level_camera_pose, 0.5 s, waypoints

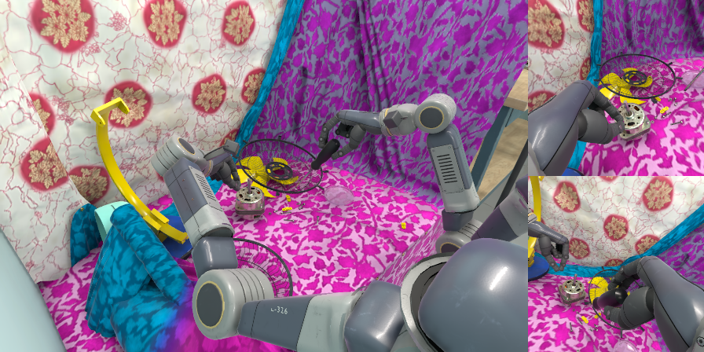R 148 450 723, -52 85 4, -58 -39 71, 22, tips 15 27 124, 24 64 125, 6 63 125, -10 43 56, -21 38 54. L -77 544 709, 40 91 11, -4 13 -99, 0, tips 15 -41 124, 17 -53 125, 7 -44 68, -10 -42 60, -22 -40 55. Camera 675, -1 59 81, 100 2 0
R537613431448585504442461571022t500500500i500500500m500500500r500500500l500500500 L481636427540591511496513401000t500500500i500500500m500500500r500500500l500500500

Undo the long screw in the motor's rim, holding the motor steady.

R535613425445584506470474592007t502513496i499492498m500495498r500500499l501500500 L473636434561577518528500404000t500497499i501504499
